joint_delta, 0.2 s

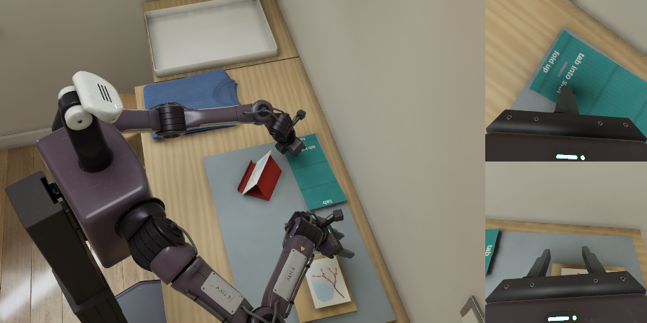R joints 34 61 -50 105 -43 -56 -72, 570 -338 98, 61 -27 -74, -27 -95 12, 60. L joints 55 0 -41 34 -40 -58 -103, 700 68 25, 34 5 -94, 13 -99 -1, 0. Torso joints 764. Base. Camera -68 -856 1544, 31 52 -79, 83 -56 -4

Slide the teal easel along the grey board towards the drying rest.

R501499500498500501499500 L500495495490509507495501 B500500500
